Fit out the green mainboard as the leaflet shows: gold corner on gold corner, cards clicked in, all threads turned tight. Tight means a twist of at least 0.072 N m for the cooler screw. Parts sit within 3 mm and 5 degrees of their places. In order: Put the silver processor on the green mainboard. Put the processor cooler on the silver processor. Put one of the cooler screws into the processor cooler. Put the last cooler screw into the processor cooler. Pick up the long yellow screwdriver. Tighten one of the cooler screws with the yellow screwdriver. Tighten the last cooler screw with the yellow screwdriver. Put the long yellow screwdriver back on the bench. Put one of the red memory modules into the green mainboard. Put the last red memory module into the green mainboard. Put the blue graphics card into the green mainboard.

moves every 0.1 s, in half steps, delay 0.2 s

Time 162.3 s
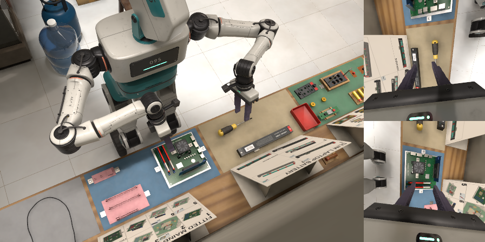C564 R512792362528594480536471411060e425736343 L592793399520594472449534579051e613747482

done
